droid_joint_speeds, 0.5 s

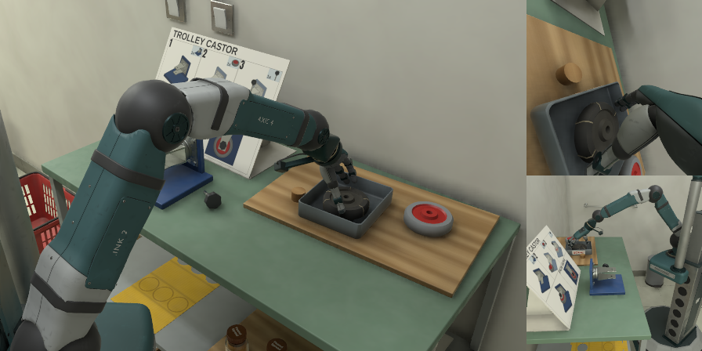R joints -49 29 90 19 -36, 500 489 916, 39 -10 -92, 23 97 -1, 96, tips 15 -15 122, 21 108 123, 4 108 125. Torso joints 487. Base. Camera 357 -485 1550, -3 85 -52, 100 4 1

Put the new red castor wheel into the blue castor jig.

[0.13, 0.07, -0.37, 0.30, 0.03, 0.00, 0.000, -0.012, -0.008, 0.000, 0.012, -0.007, 0.000, 0.014, -0.008, 0.000, 0.000, 0.000, 0.000]
